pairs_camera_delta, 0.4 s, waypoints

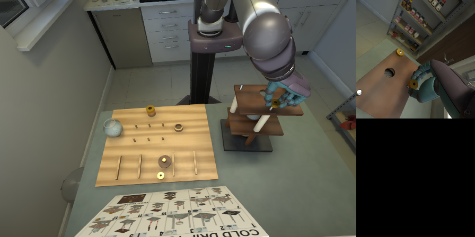R 285 -47 466, 6 59 81, 100 -7 -2, 20, tips 16 29 124, 24 64 126, 6 63 125, -10 43 56, -22 42 51. Base. Camera 662, -5 -58 -82

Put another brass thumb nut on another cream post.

position x=+0 y=+3 z=+4 grip=-15 thumb thumb_x=+1 thumb_y=+17 thumb_z=-5 index index_x=-1 index_y=-8 index_z=-3 middle middle_x=+0 middle_y=-8 middle_z=-3 ring ring_x=+0 ring_y=+0 ring_z=+0 little little_x=+1 little_y=-1 little_z=+1 | base forward=+0 left=+0 turn_left=+0.0
